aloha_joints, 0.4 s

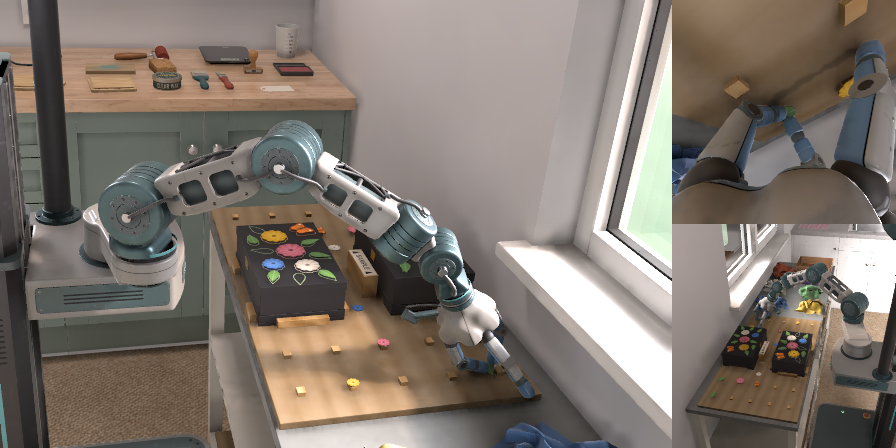R joints 78 -52 57 70 -18 27 -29, 671 -336 34, 49 7 -87, 84 24 49, 2, tips 0 -9 157, 111 0 148, 0 12 158, -111 0 149. Torso joints 536. Base. Camera 46 -1431 837, 26 87 -42, 96 -25 7
[1.362, -0.909, 0.992, 1.217, -0.317, 0.472, -0.503, 0.02, 0.000, -0.009, 0.157, 0.111, 0.000, 0.148, 0.000, 0.012, 0.158, -0.111, 0.000, 0.149, 0.536, 0.000, 0.000, 0.000]

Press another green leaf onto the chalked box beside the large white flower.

[1.397, -0.948, 0.906, 1.282, -0.312, 0.503, -0.499, 0.00, 0.000, -0.003, 0.154, 0.100, 0.000, 0.155, 0.000, -0.001, 0.151, -0.101, 0.000, 0.154, 0.536, 0.000, 0.000, 0.000]
